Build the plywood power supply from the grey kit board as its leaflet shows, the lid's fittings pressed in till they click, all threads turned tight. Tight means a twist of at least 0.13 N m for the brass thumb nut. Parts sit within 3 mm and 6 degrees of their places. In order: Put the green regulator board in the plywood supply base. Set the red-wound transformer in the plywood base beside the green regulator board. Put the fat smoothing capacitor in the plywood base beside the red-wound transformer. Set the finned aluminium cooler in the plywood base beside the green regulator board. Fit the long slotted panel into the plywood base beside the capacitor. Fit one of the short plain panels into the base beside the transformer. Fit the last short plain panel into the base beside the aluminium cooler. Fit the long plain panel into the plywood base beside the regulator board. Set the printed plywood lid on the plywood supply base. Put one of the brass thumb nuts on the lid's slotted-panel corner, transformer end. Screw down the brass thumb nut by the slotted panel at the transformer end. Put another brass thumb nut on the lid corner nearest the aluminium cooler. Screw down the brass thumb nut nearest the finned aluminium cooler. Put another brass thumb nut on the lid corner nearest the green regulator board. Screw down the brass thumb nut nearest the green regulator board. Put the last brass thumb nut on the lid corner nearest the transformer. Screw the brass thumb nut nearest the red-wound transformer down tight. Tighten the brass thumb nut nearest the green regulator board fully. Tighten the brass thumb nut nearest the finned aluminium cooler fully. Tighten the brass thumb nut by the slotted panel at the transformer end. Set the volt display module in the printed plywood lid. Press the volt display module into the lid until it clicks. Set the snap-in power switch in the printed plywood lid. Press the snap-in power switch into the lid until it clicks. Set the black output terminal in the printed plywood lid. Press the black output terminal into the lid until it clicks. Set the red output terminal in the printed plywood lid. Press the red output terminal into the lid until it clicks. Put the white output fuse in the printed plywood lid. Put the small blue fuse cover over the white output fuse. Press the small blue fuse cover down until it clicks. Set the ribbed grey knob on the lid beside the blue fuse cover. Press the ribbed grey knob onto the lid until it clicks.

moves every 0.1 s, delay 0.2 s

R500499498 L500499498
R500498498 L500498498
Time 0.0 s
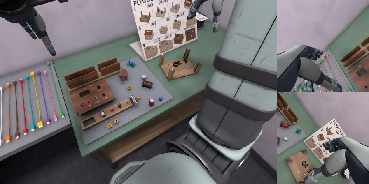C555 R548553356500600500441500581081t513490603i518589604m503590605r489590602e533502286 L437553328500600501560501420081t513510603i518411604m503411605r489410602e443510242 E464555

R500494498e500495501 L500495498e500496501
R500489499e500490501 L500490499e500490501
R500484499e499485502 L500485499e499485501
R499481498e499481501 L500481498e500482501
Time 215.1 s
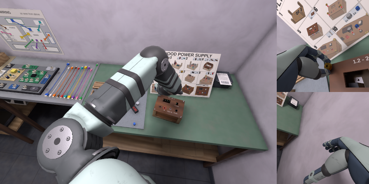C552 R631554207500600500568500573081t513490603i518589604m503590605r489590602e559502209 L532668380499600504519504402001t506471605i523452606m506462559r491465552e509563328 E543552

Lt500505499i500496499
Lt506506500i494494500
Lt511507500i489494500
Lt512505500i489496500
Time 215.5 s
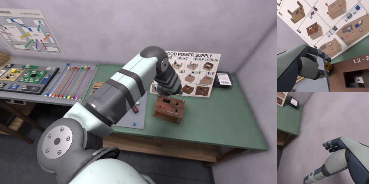C552 R631554207500600500568500573081t513490603i518589604m503590605r489590602e559502209 L532668380499600503519504402004t502473604i525450606m506462559r491465552e509563328 E543552

Lt508499499i493502499
Lt504492498i498509498
Lt501486497i501514497
Lt498487498i502514497
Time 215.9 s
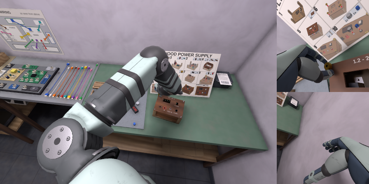C552 R631554207500600500568500573081t513490603i518589604m503590605r489590602e559502209 L532668380499600504519504402010t514477604i513447605m506462559r491465552e509563328 E543552

hold
Lt498488497
Li503513495
Lt498487496
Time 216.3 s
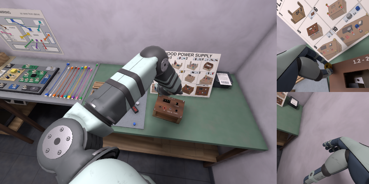C552 R631554207500600500568500573081t513490603i518589604m503590605r489590602e559502209 L532668380499600504519504402006t513474605i514449606m506462559r491465552e509563328 E543552

Lt498486496i503513495
Lt499486497i502513496
Lt500485497i501514496
hold
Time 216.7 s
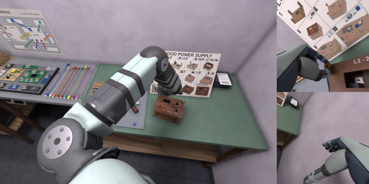C552 R631554207500600500568500573081t513490603i518589604m503590605r489590602e559502209 L532668380499600504519504402004t510473604i518450606m506462559r491465552e509563328 E543552

Lt496497500i502503500
Lt495500499i503501499
Lt495501500i505500499
Lt498503500i502498499
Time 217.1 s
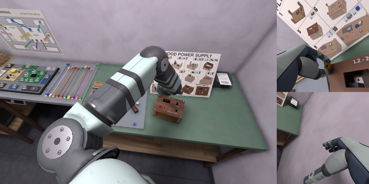C552 R631554207500600500568500573081t513490603i518589604m503590605r489590602e559502209 L532668380499600504519504402002t505471605i523451607m506462559r491465552e509563328 E543552

Lt503506500i497495500
Lt509507500i491494500
Lt512505500i488495500
Lt510501500i491499500
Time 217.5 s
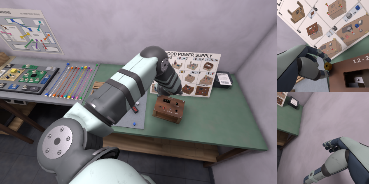C552 R631554207500600500568500573081t513490603i518589604m503590605r489590602e559502209 L532668380499600503519504402006t503474605i523449606m506462559r491465552e509563328 E543552

Lt506495499i496506499
Lt502488497i500512497
Lt501486497i502514497
Lt498488497i502513497
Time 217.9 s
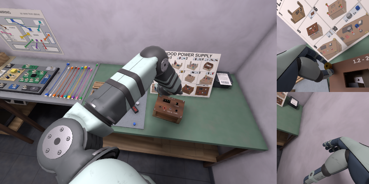C552 R631554207500600500568500573081t513490603i518589604m503590605r489590602e559502209 L532668380499600504519504402008t515476604i513448605m506462559r491465552e509563328 E543552

Li502512496
Lt498488497
Lt498487496i503513495
hold
Lt498486497i503513496
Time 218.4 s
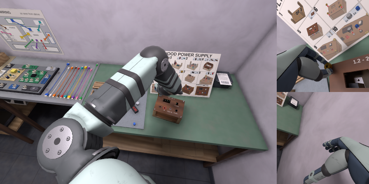C552 R631554207500600500568500573081t513490603i518589604m503590605r489590602e559502209 L532668380499600504519504402005t513474604i514450606m506462559r491465552e509563328 E543552

Lt499486497i502514496
Lt500485497
hold
Lt496499500i503502500
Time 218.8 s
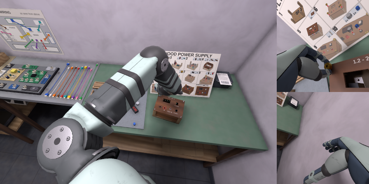C552 R631554207500600500568500573081t513490603i518589604m503590605r489590602e559502209 L532668380499600504519504402004t509473605i519451606m506462559r491465552e509563328 E543552

Lt494501500i504499500
Lt495502500i503498499
Lt500505500i499496499
Lt507506500i493494500
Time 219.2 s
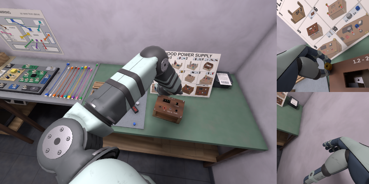C552 R631554207500600500568500573081t513490603i518589604m503590605r489590602e559502209 L532668380499600504519504402001t503471605i524452606m506462559r491465552e509563328 E543552

Lt512506500i489494500
Lt512503500i490497500
Lt507498499i494503499
Lt503491498i498510498
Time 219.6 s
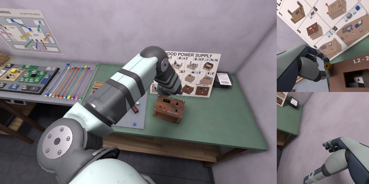C552 R631554207500600500568500573081t513490603i518589604m503590605r489590602e559502209 L532668380499600504519504402010t508477605i519446606m506462559r491465552e509563328 E543552

Lt501486497i501514497
Lt498488497i502513497
hold
Lt498488497i503512496
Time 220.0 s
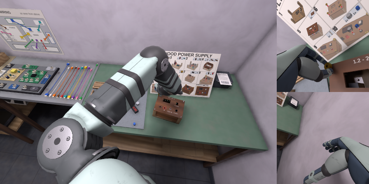C552 R631554207500600500568500573081t513490603i518589604m503590605r489590602e559502209 L532668380499600504519504402006t514474604i513449605m506462559r491465552e509563328 E543552

Li503513496
Lt498487497i503513496
Lt498486497i502513496
Lt499486497i502514496
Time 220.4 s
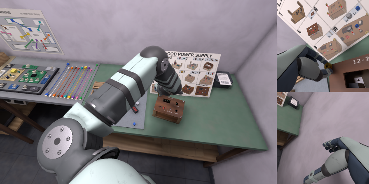C552 R631554207500600500568500573081t513490603i518589604m503590605r489590602e559502209 L532668380499600504519504402005t512474604i515450606m506462559r491465552e509563328 E543552

Lt500486497
Lt501486497i500514495
Lt496498500i502503499
Lt495500499i504500499
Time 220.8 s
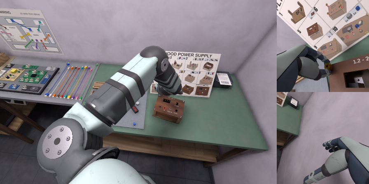C552 R631554207500600500568500573081t513490603i518589604m503590605r489590602e559502209 L532668380499600504519504402003t507472605i521451607m506462559r491465552e509563328 E543552

Lt495502499i504498499
Lt499504500i501497500
Lt504506500i495494500
Lt510506500i490494500
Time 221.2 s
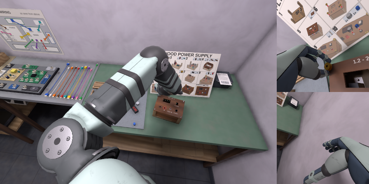C552 R631554207500600500568500573081t513490603i518589604m503590605r489590602e559502209 L532668380499600504519504402002t502471604i525452606m506462559r491465552e509563328 E543552

Lt512505500i488496500
Lt509500500i492501500
Lt505493499i497507499
Lt502487497i501513497
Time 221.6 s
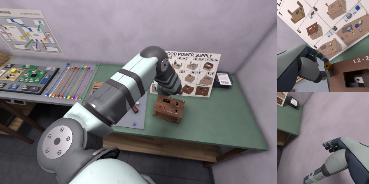C552 R631554207500600500568500573081t513490603i518589604m503590605r489590602e559502209 L532668380499600504519504402011t510478604i517445606m506462559r491465552e509563328 E543552

Lt501486497i502514496
Lt498488497
hold
Lt498488497i503513496
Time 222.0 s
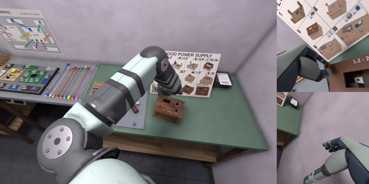C552 R631554207500600500568500573081t513490603i518589604m503590605r489590602e559502209 L532668380499600504519504402006t514474604i513449606m506462559r491465552e509563328 E543552

Lt498487497
Li504513496
Lt499486497
Lt499486497i502514496
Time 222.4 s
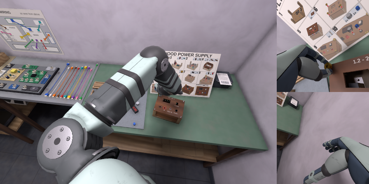C552 R631554207500600500568500573081t513490603i518589604m503590605r489590602e559502209 L532668380499600504519504402005t511474605i516450606m506462559r491465552e509563328 E543552

Lt500486497
Li498514495
Lt496499499i503501499
Lt495502500i504499500
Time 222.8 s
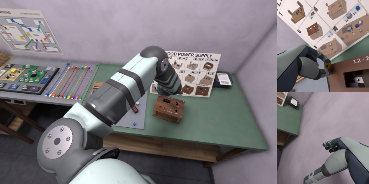C552 R631554207500600500568500573081t513490603i518589604m503590605r489590602e559502209 L532668380499600504519504402001t506471605i522452606m506462559r491465552e509563328 E543552

Lt497503500i503497500
Lt502505500i498495500
Lt508506500i492494500
Lt512506500i489495500
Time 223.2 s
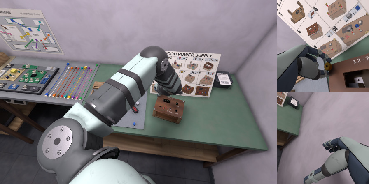C552 R631554207500600500568500573081t513490603i518589604m503590605r489590602e559502209 L532668380499600504519504402003t502473604i526451606m506462559r491465552e509563328 E543552

Lt510503500i490498500
Lt506496499i495504499
Lt502489498i499511498
Lt501486497i502515496
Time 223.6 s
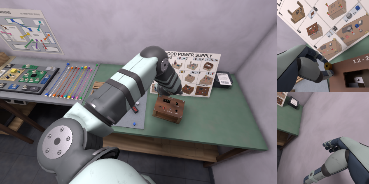C552 R631554207500600500568500573081t513490603i518589604m503590605r489590602e559502209 L532668380499600504519504402011t513478604i514445606m506462559r491465552e509563328 E543552

Lt498488497
hold
Lt498488497
Li502513496
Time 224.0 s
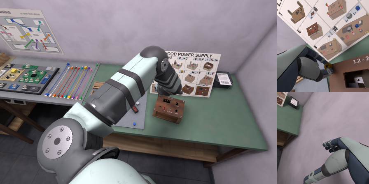C552 R631554207500600500568500573081t513490603i518589604m503590605r489590602e559502209 L532668380499600504519504402006t513474604i514449606m506462559r491465552e509563328 E543552

Lt498487497i503513496
Lt498486497
Li503514496
Lt500485497
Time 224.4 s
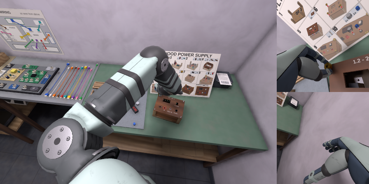C552 R631554207500600500568500573081t513490603i518589604m503590605r489590602e559502209 L532668380499600504519504402005t511474605i516450606m506462559r491465552e509563328 E543552

Li500514495
Lt496498499i502502499
Lt495501499i504500499
Lt495502500i503498500
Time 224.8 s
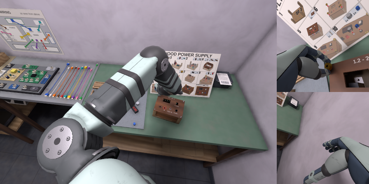C552 R631554207500600500568500573081t513490603i518589604m503590605r489590602e559502209 L532668380499600504519504402001t506471605i523452606m506462559r491465552e509563328 E543552

Lt500504500i500496500
Lt506506500i494494500
Lt511506500i489494500
Lt512505500i489496500
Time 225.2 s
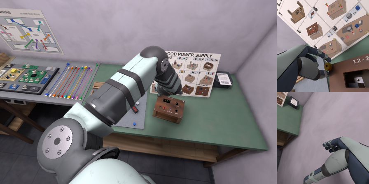C552 R631554207500600500568500573081t513490603i518589604m503590605r489590602e559502209 L532668380499600504519504402004t502473604i525450606m506462559r491465552e509563328 E543552

Lt508499500i493502500
Lt504492498i498509498
Lt501486497i501514497
Lt498487497i502514496
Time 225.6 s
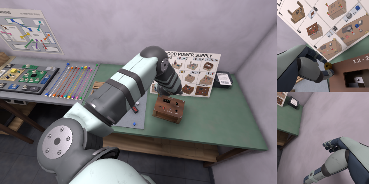C552 R631554207500600500568500573081t513490603i518589604m503590605r489590602e559502209 L532668380499600504519504402010t514477604i513446606m506462559r491465552e509563328 E543552

hold
Lt498488497
Lt498488497i503513496
Lt498487497
Lt498486497i503513496
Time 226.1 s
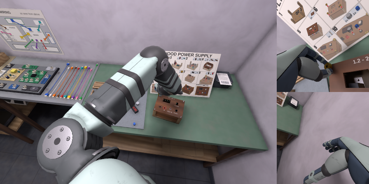C552 R631554207500600500568500573081t513490603i518589604m503590605r489590602e559502209 L532668380499600504519504402005t513474604i514449606m506462559r491465552e509563328 E543552

Li502514496
Lt500486497
Lt501486497
Lt496497500i502503499
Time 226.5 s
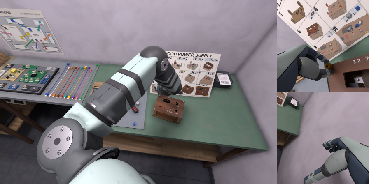C552 R631554207500600500568500573081t513490603i518589604m503590605r489590602e559502209 L532668380499600504519504402004t509473605i519450606m506462559r491465552e509563328 E543552

Lt495500499i503501499
Lt495501499i505499499
Lt498503500i502498500
Lt503506500i497495500
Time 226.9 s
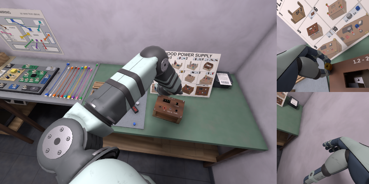C552 R631554207500600500568500573081t513490603i518589604m503590605r489590602e559502209 L532668380499600504519504402001t504471605i523452606m506462559r491465552e509563328 E543552

Lt509507500i491494500
Lt512505500i488495500
L499500500t510501500i491499500
Lt506494499i496506499
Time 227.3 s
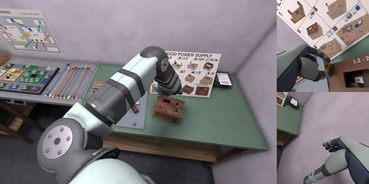C552 R631554207500600500568500573081t513490603i518589604m503590605r489590602e559502209 L532668380499600504519504402008t505476604i522448606m506462559r491465552e509563328 E543552

Lt502488497i500512497
Lt501486497i502514497
Lt498488497i502512496
Lt498488497i502512496
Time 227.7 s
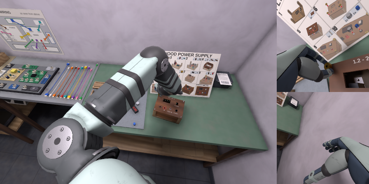C552 R631554207500600500568500573081t513490603i518589604m503590605r489590602e559502209 L532668380499600504519504402007t515475604i513449605m506462559r491465552e509564328 E543552

Lt497488497i502512496
Lt498487497
Lt498486497i503513496
hold
